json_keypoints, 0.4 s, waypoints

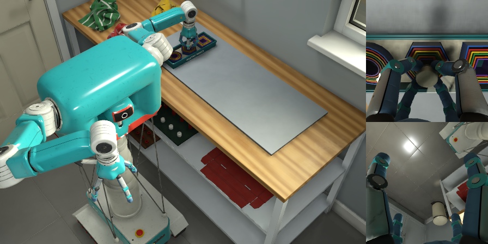R 431 -242 387, 0 0 -100, 0 100 0, 126, tips 0 -73 123, 72 0 123, 0 72 123, -72 0 123. L -201 644 60, -1 1 -100, -67 74 1, 20, tips 0 17 121, 17 0 121, 0 -17 121, -16 0 121. Base. Camera 1107 -562 1459, -50 44 -75, 67 74 -2
{"right": {"points": [430.6, -242.6, 507.0, 431.0, -315.3, 386.8, 431.0, -169.2, 387.2], "thumb": [0.0, -72.6, 123.2], "index": [72.4, 0.0, 123.3], "middle": [0.0, 72.4, 123.3], "ring": [-72.4, 0.0, 123.3]}, "left": {"points": [-200.1, 642.8, 180.1, -214.8, 658.8, 60.4, -187.8, 628.9, 59.9], "thumb": [0.0, 17.0, 121.2], "index": [16.7, 0.0, 121.1], "middle": [0.0, -16.6, 121.0], "ring": [-16.5, 0.0, 121.0]}, "base": [0.0, 0.0, 0.000]}

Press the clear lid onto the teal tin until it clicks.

{"right": {"points": [430.2, -241.3, 507.4, 430.6, -314.1, 387.3, 430.5, -168.0, 387.6], "thumb": [0.0, -72.5, 123.2]}, "left": {"points": [-200.0, 643.2, 163.0, -209.3, 653.0, 43.1, -192.2, 634.1, 42.9], "thumb": [0.0, 2.8, 113.4], "index": [-3.3, 2.0, 110.2], "middle": [0.0, 4.4, 109.9], "ring": [3.4, 2.0, 109.1]}, "base": [0.2, 0.0, -0.001]}
